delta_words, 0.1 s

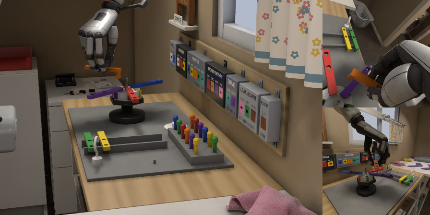R -196 377 1797, 1 100 -1, -51 -1 -86, 14, tips 21 49 176, 34 84 178, 9 85 178, -14 60 80, -31 60 72. Base. Camera 583, 0 28 96, 100 0 0

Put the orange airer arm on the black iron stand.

R right 9 up 2 away 23 tipaway 1 cw 10 close 14t503530489i497485495m499485494r500500500l501499500
